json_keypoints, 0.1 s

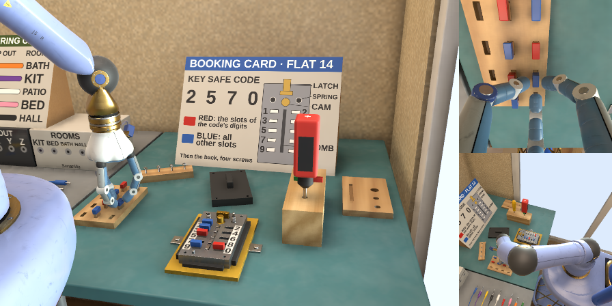R 462 27 803, 0 0 -100, -49 -87 0, 18, tips 0 -17 147, 15 9 147, -14 9 147. Base. Camera -249 -402 1197, 90 23 -36, 24 -97 -4
{"arm": {"points": [461.6, 27.4, 923.3, 471.1, 43.4, 803.2, 452.2, 10.3, 803.4], "thumb": [0.0, -16.8, 146.8], "index": [15.3, 8.6, 146.7], "middle": [-14.2, 8.7, 146.6]}, "base": [0.0, 0.0, 0.000]}

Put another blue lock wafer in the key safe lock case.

{"arm": {"points": [461.7, 27.6, 915.5, 471.5, 43.8, 795.5, 452.4, 10.4, 795.6], "index": [15.2, 8.6, 146.7], "middle": [-14.8, 8.7, 147.3]}}
